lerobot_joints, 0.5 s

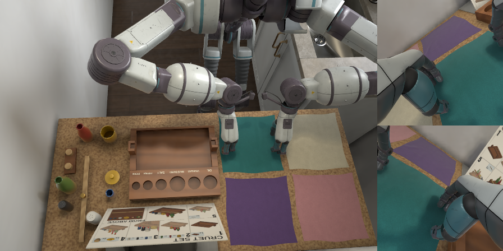R joints -43 138 55 141 45 -74 111, 541 -87 34, -1 1 -100, 100 -1 -1, 51, tips 21 22 153, 30 93 154, 6 93 154. L joints 118 53 -105 141 42 -82 95, 546 115 36, 0 0 -100, -100 1 0, 50, tips 21 -23 153, 30 -93 155, 6 -93 154. Torso joints 437. Base. Camera 992 -303 1214, -40 4 -91, 3 100 3
{"right_j1.pos": -43.0, "right_j2.pos": 138.2, "right_j3.pos": 55.0, "right_j4.pos": 140.8, "right_j5.pos": 44.6, "right_j6.pos": -73.9, "right_j7.pos": 110.8, "right_grip.pos": 43, "right_thumb_x.pos": 21.5, "right_thumb_y.pos": 22.2, "right_thumb_z.pos": 153.4, "right_index_x.pos": 29.7, "right_index_y.pos": 93.4, "right_index_z.pos": 154.3, "right_middle_x.pos": 5.9, "right_middle_y.pos": 93.0, "right_middle_z.pos": 154.5, "left_j1.pos": 118.0, "left_j2.pos": 52.8, "left_j3.pos": -104.7, "left_j4.pos": 141.4, "left_j5.pos": 41.5, "left_j6.pos": -82.0, "left_j7.pos": 94.7, "left_grip.pos": 42, "left_thumb_x.pos": 21.3, "left_thumb_y.pos": -22.8, "left_thumb_z.pos": 153.4, "left_index_x.pos": 29.7, "left_index_y.pos": -93.2, "left_index_z.pos": 154.6, "left_middle_x.pos": 6.0, "left_middle_y.pos": -93.4, "left_middle_z.pos": 154.2, "t1.pos": 437.3, "forward.pos": 0.0, "left.pos": 0.0, "turn_left.pos": 0.0}

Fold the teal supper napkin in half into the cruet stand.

{"right_j1.pos": -44.4, "right_j2.pos": 138.6, "right_j3.pos": 54.2, "right_j4.pos": 140.3, "right_j5.pos": 42.6, "right_j6.pos": -73.8, "right_j7.pos": 111.6, "right_grip.pos": 42, "right_thumb_x.pos": 21.6, "right_thumb_y.pos": 22.3, "right_thumb_z.pos": 153.4, "right_index_x.pos": 29.7, "right_index_y.pos": 92.7, "right_index_z.pos": 154.9, "right_middle_x.pos": 5.9, "right_middle_y.pos": 93.0, "right_middle_z.pos": 154.5, "left_j1.pos": 116.5, "left_j2.pos": 52.5, "left_j3.pos": -105.3, "left_j4.pos": 140.9, "left_j5.pos": 39.6, "left_j6.pos": -81.7, "left_j7.pos": 95.1, "left_grip.pos": 42, "left_thumb_x.pos": 21.1, "left_thumb_y.pos": -22.5, "left_thumb_z.pos": 153.4, "left_index_x.pos": 29.6, "left_index_y.pos": -93.3, "left_index_z.pos": 154.6, "left_middle_x.pos": 6.1, "left_middle_y.pos": -93.5, "left_middle_z.pos": 154.2, "t1.pos": 437.3, "forward.pos": 0.1, "left.pos": 0.0, "turn_left.pos": 0.0}
